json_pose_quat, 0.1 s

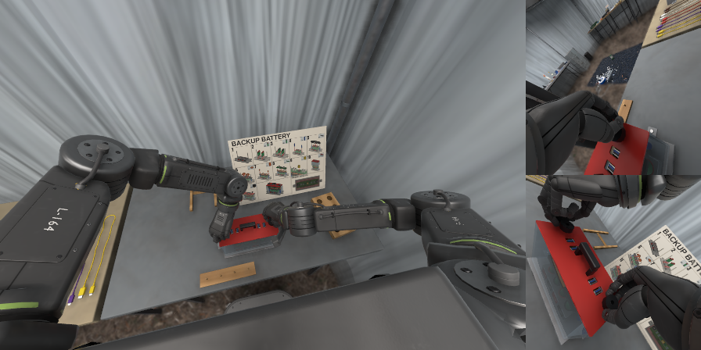R 373 -93 142, 0 0 -100, 90 43 0, 18, tips 11 24 104, 21 54 105, 4 55 106, -8 36 47, -18 35 43. L 368 82 143, -1 0 -100, 81 -59 0, 0, tips 25 -45 98, 20 -51 106, 5 -52 106, -8 -34 53, -18 -33 48. Base. Camera 126 -12 752, 60 -12 -79, -19 -98 0
{"right": {"position": [0.373, -0.093, 0.142], "rotation": [0.000, 0.533, 0.846, -0.001], "gripper": 0.018, "thumb": [0.011, 0.024, 0.104], "index": [0.021, 0.054, 0.105], "middle": [0.004, 0.055, 0.106], "ring": [-0.008, 0.036, 0.047], "little": [-0.018, 0.035, 0.043]}, "left": {"position": [0.368, 0.082, 0.143], "rotation": [0.001, -0.891, -0.454, 0.003], "gripper": 0.000, "thumb": [0.025, -0.045, 0.098], "index": [0.020, -0.051, 0.106], "middle": [0.005, -0.052, 0.106], "ring": [-0.008, -0.034, 0.053], "little": [-0.018, -0.033, 0.048]}, "base": [0.000, 0.000, 0.000]}

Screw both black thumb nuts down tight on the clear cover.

{"right": {"position": [0.373, -0.093, 0.141], "rotation": [0.000, 0.390, 0.921, -0.002], "gripper": 0.020, "thumb": [0.010, 0.024, 0.104], "index": [0.021, 0.056, 0.105], "middle": [0.005, 0.057, 0.106], "ring": [-0.009, 0.035, 0.047]}, "left": {"position": [0.370, 0.078, 0.141], "rotation": [-0.002, -0.809, -0.588, 0.000], "gripper": 0.029, "thumb": [0.014, -0.018, 0.105], "index": [0.020, -0.060, 0.106], "middle": [0.005, -0.060, 0.106], "ring": [-0.008, -0.034, 0.055]}}
